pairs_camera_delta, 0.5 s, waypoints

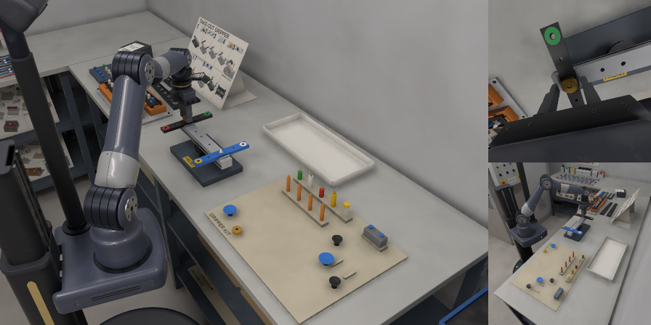R -212 -170 1666, 3 81 59, 52 50 -70, 44. Camera 972, -3 -81 -59

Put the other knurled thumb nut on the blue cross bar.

position x=+23 y=-3 z=-75 rotation rx=-0.2 ry=-4.0 rz=-2.9
